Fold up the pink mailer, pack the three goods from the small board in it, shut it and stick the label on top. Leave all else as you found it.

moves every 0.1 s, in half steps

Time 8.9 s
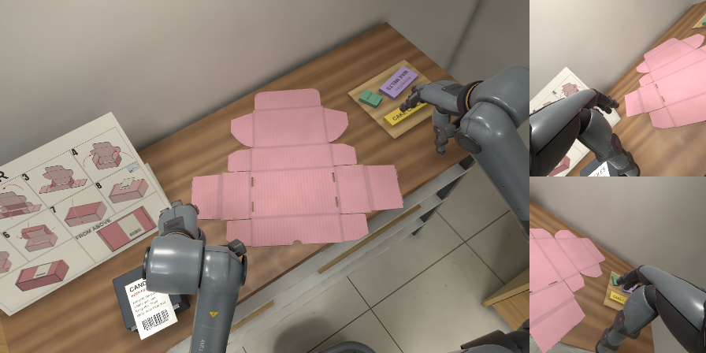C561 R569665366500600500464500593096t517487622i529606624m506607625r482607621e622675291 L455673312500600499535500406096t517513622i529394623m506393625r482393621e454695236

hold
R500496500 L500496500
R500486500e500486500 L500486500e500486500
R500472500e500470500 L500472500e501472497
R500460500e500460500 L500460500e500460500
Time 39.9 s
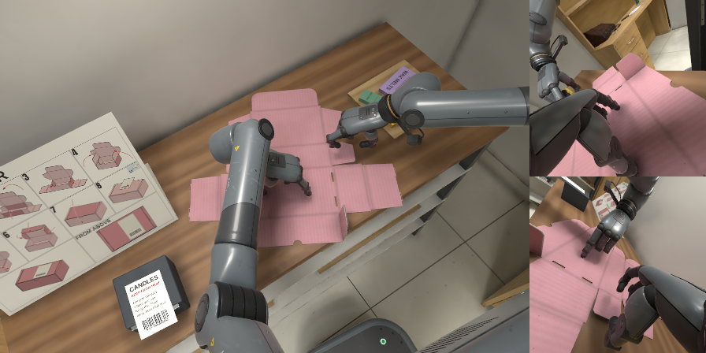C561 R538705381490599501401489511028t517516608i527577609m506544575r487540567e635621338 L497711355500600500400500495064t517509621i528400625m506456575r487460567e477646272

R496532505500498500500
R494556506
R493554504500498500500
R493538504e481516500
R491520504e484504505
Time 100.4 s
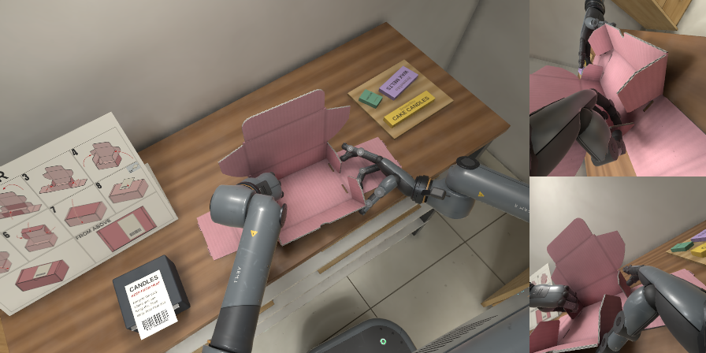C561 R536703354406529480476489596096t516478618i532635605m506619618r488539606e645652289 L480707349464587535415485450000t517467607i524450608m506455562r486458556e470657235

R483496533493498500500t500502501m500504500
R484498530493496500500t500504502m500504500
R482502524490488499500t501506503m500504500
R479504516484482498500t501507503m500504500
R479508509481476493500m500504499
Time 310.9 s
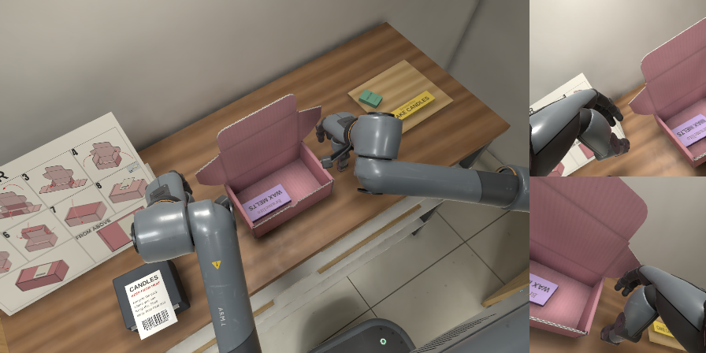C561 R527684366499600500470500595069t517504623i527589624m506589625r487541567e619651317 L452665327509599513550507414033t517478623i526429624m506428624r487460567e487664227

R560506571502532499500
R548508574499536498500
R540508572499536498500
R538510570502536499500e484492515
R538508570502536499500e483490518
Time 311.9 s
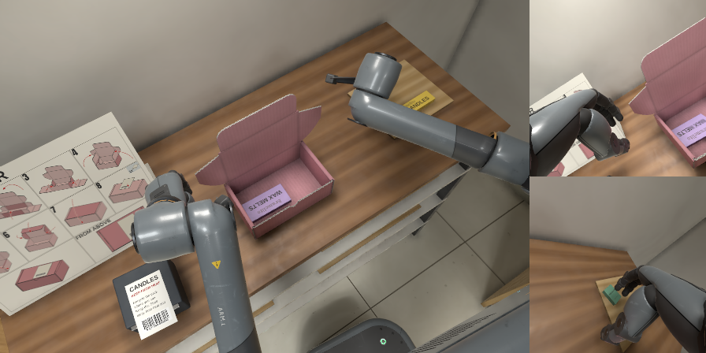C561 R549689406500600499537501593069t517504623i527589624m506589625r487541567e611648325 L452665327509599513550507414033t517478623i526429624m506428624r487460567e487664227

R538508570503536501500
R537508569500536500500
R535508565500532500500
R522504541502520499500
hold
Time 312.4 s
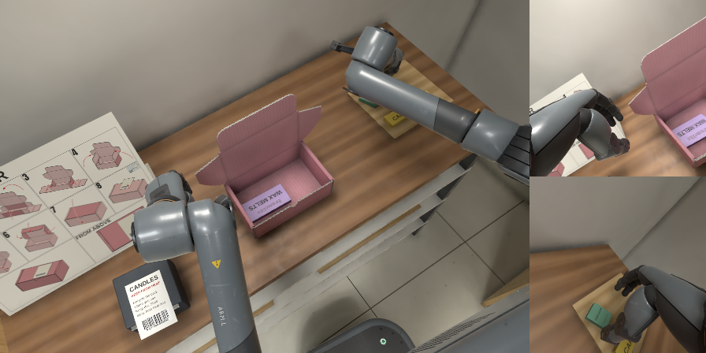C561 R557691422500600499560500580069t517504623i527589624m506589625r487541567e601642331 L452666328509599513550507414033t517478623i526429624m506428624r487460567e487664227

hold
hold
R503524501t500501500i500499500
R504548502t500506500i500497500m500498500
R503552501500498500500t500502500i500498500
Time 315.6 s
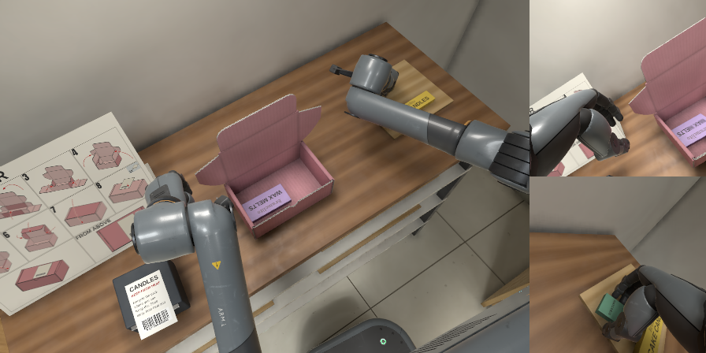C561 R558708422500600501559499581041t517509623i525568625m506565624r487541567e597643330 L452665327509599513550507414033t517478623i526429624m506428624r487460567e487664227

Rm500496500
Ri500496500m500496500
Ri500496500m500496500
Ri500496500m500496500
Ri500495500m500496500
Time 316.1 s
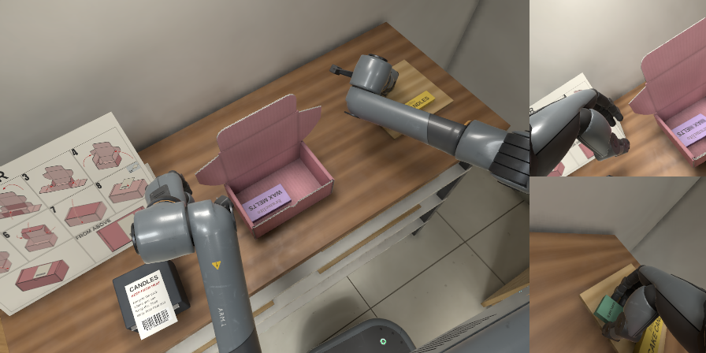C561 R558708422500600501559499581036t517509623i525562625m506560624r487541567e597643330 L452665327509599513550507414033t517478623i526429624m506428624r487460567e487664227

Ri500495500m500500501
Ri499494500m500501500
Ri499493499
Rt500506500i500498499m500498499
Rt501514499i500495498m500495498r500500499
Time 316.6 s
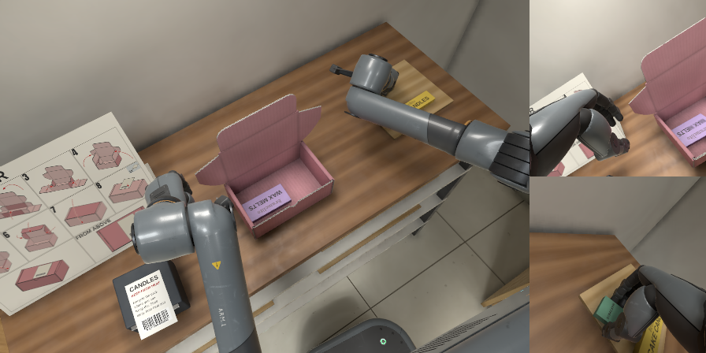C561 R558708422500600501559499581034t516508623i524558625m506559625r487541567e597643330 L452665327509599513550507414033t517478623i526429624m506428624r487460567e487664227

Rt501522498i499492497m500492497r500500497
Rt502525497i499489496m500490496
R499500498r500500497
R499476498t502523497i499488496r500500497
R498448497498498501500r500500497
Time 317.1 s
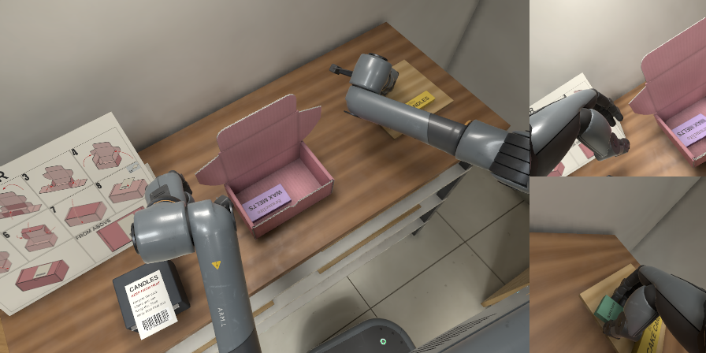C561 R558706422500600500559500581031t516512624i525559625m506558625r487541563e598643330 L452665327509599513550507414033t517478623i526429624m506428624r487460567e487664227

R491432482500490500500r500500497
R481434463500482500500
R469454444500474500500r500501497
R460476431499466498500e541518476
R456488424499464498500
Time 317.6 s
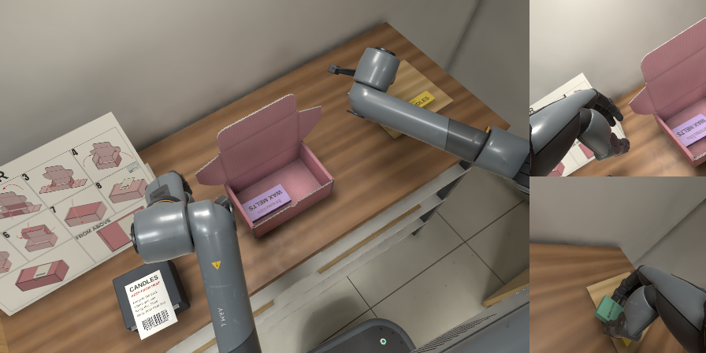C561 R551692410500600501541499591031t516512624i525559625m506558625r487541558e609647326 L452665327509599513550507414033t517478623i526429624m506428624r487460567e487664227

R457490426498464501500r500501498
R456492424498462501500
R457490426499464498500
R456492424499462498500
R457492426498462501500e523504488
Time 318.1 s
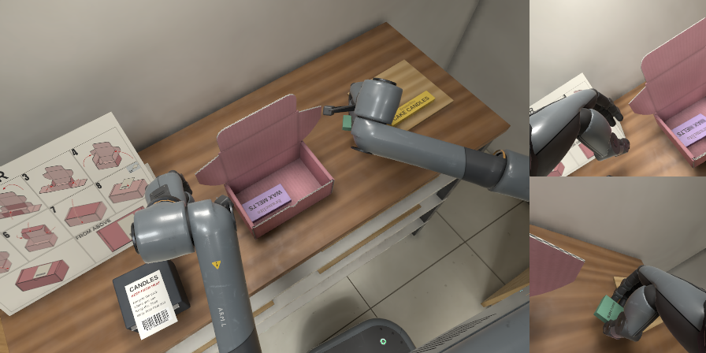C561 R540689389501600501507499600031t516512624i525559625m506558625r486542556e616651319 L452665327509599513550507414033t517478623i526429624m506428624r487460567e487663227

R457490426498464501500e521502491
R457490426500464500500
R451490424500462500500
R449492428498464501500
R438496438498466501500
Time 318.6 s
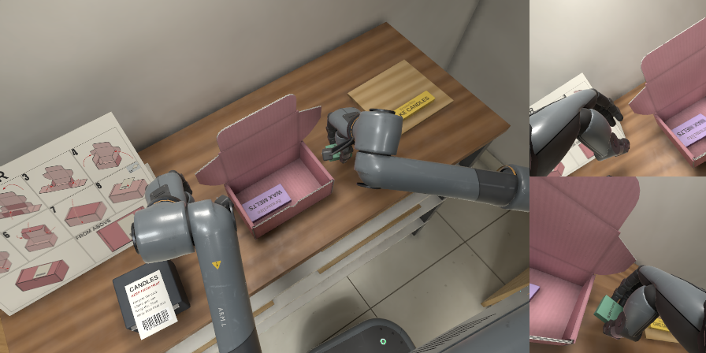C561 R527687368500600501472499596031t516512624i525559625m506558625r486542556e619652317 L452665327509599513550507414033t517478623i526429624m506428624r487460567e487664227

R426500448499468498500
R417504463500472500500e453496519
R420512476498478501500e450494518
R440536484498484501500
R466560491500490500500
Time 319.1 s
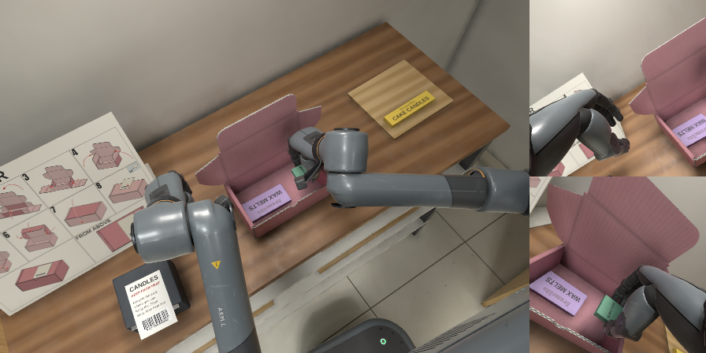C561 R507691358501600500450500587031t516512624i525559625m506558625r486542556e608652319 L451665327509599513550507414033t517478623i526429624m506428624r487460567e487663227

R488570496
R499570498
R503560501
R503542501
R500528500
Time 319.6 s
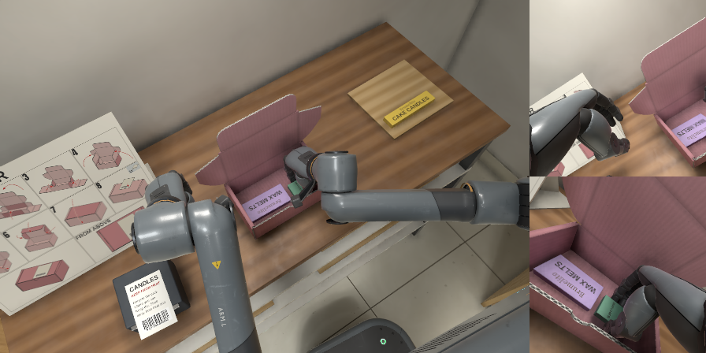C561 R506707358501600500449500586031t516512624i525559625m506558625r486542556e606654316 L452665327509599513550507414033t517478623i526429624m506428624r487460567e487663227

R500520500
R500512500
hold
R502504499
hold
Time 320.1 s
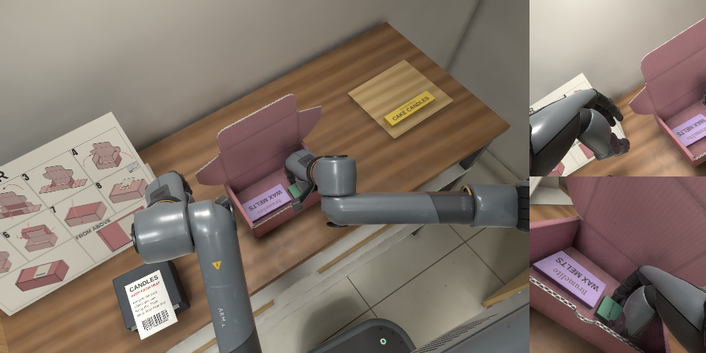C561 R505709358500600500449500586031t516511624i525558625m506558625r486542556e606655315 L452665327509599513550507414033t517478623i526429624m506428624r487460567e487663227

Rt502518498i499492497m500492497
Rt501506500i500497499m500497499
R502502499t500499500i500501500m500501500
R502500496t500499500i500501500
R502498496t500499500i500502500m500502500
R502496496t500498500i500502500m500503500
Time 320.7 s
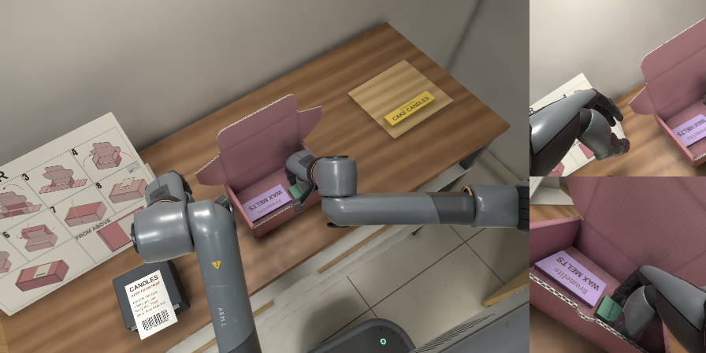C561 R506709357500600500449500586035t516509624i525560625m506560625r486542556e606655315 L452665327509599513550507414033t517478623i526429624m506428624r487460567e487663227

R502494499t500496500i501507500m500508500r500499502e504496507
Rt500492499i501515499m500518499r500499505
Rt500492500i502520500m500518500r500499505
Rt501495500m500514500r500499506
Ri501507500m500506500r500499505
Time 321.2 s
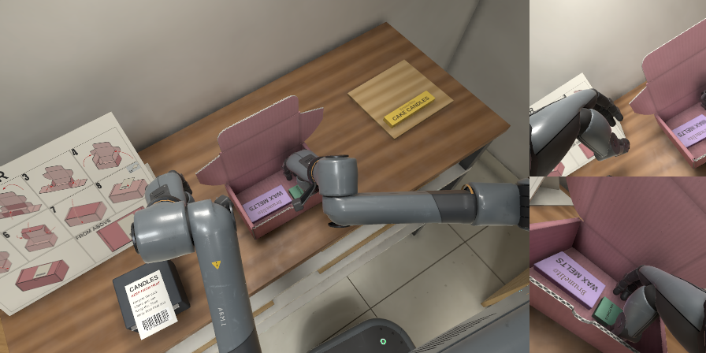C561 R506709357500600500449500586063t516501624i527580625m506580625r487541562e607654316 L452665327509599513550507414033t517478623i526429624m506428624r487460567e487664227

Rt501501500r500499504
R502488499t500502500r500500503
R502460499
R500432500
R504412502t500501500
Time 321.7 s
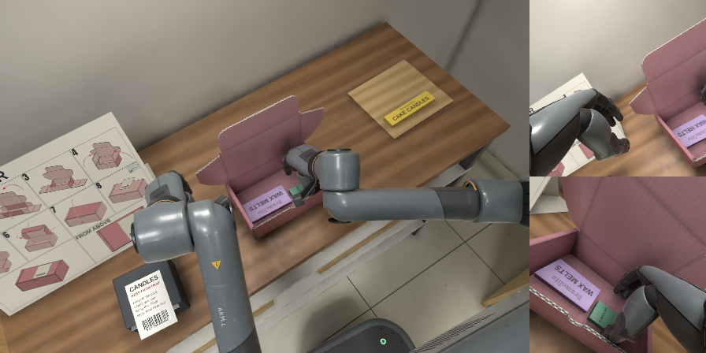C561 R506700357500600500449500586063t517502624i527582625m506582625r487540567e607654317 L452665327509599513550507414033t517478623i526429624m506428624r487460567e487664227

R519412507t500502500e519484521
R553434516t500503500
R582460528t500504500
R596478538t500505500
R597490547498498501500t500505500
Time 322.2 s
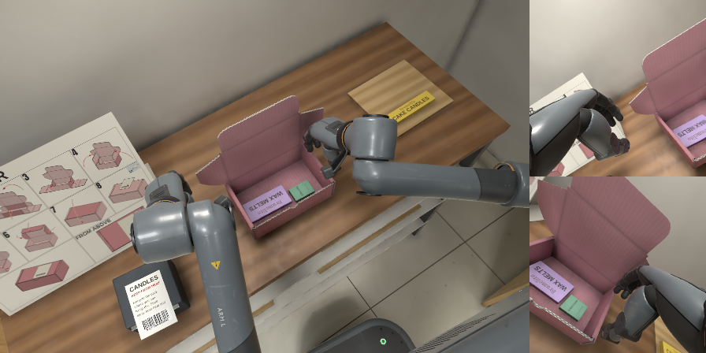C561 R522685363500600500449500586059t517506624i527582625m506582625r487540567e621650319 L452665327509599513550507414033t517478623i526429624m506428624r487460567e487664227

R592498554t500505500e579470497
R588504562e569466500
R584508567
R582512568502498499500
R582510568
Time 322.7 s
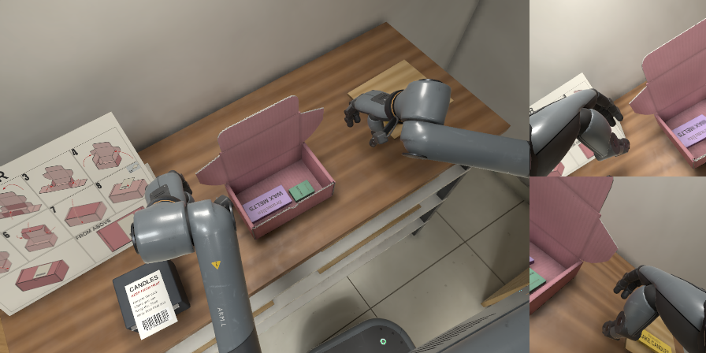C561 R546686380500600500447500585054t517511624i527582625m506582625r487540567e640641318 L452665327509599513550507414033t517478623i526429624m506428624r487460567e487664227

R582510568500498500500
R582510568
R582510568
R581510567500498500500
R582510568
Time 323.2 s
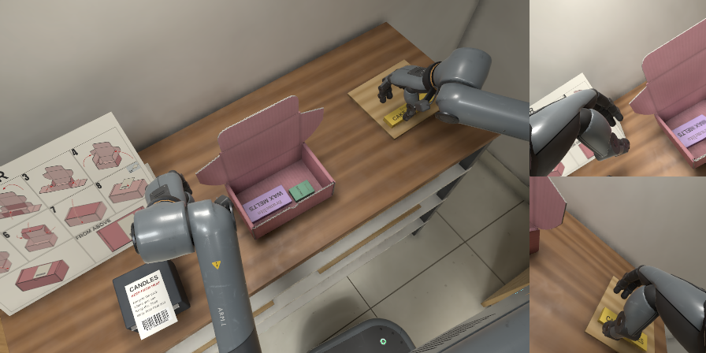C561 R568689399500600499446500584054t517511624i527582625m506582625r487540567e648632319 L452665327509599513550507414033t517478623i526429624m506428624r487460567e487664227

R583510570e514466515
R569508558
R536504529
hold
R499498498502500499500
